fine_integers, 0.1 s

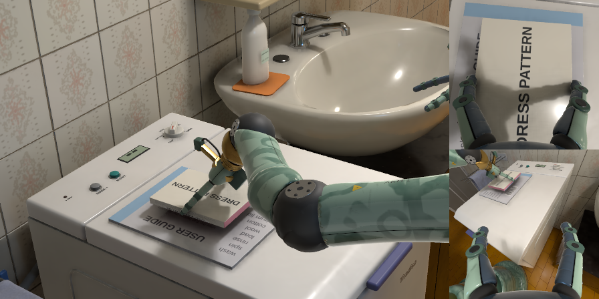R 342 -205 150, 71 53 -47, 55 -83 -11, 83, tips 0 -50 96, 0 49 97. L 589 92 34, 58 2 -81, 3 -100 0, 83, tips 0 59 91, 0 -57 92. Camera -82 900 701, 53 -69 -49, -81 -59 -5
34156,-20472,15019,-23252,-6246,-13409,8320,0,-4950,9645,0,4899,9687,58872,9235,3447,-29808,-499,-9613,8320,0,5875,9077,0,-5743,9150

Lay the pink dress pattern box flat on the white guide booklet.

34156,-20487,15012,-23252,-6257,-13421,8320,0,-4950,9645,0,4898,9687,59019,9796,2909,-29841,-385,-9614,8320,0,3896,9842,0,-2675,9986
